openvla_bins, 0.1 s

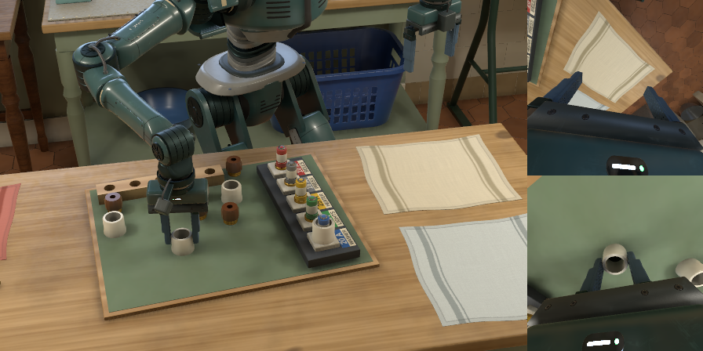R -158 117 1587, 2 82 57, -100 3 -2, 42. L 349 -248 1727, 2 83 56, 81 -35 48, 110. Base. Camera 1849, -2 -83 -56

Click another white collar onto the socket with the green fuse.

129 124 126 128 128 128 74 128 128 128 128 128 128 255 128 128 128
